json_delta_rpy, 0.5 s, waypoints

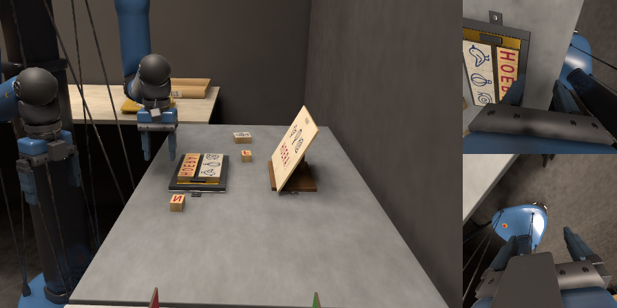R 255 -240 62, 0 0 -100, 0 -100 0, 94. L 318 33 67, 1 0 -100, -87 -49 -1, 56. Base. Camera 984 -697 439, -49 80 -35, 85 52 1

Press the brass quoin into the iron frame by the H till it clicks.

{"right": {"position": {"x": 0.4, "y": -0.3, "z": 0.0}}, "left": {"position": {"x": -45.7, "y": 2.2, "z": -1.3}, "rotation": {"roll": -0.1, "pitch": 0.4, "yaw": -0.8}}, "base": {"forward": 0.1, "left": -0.2, "turn_left": 0.0}}
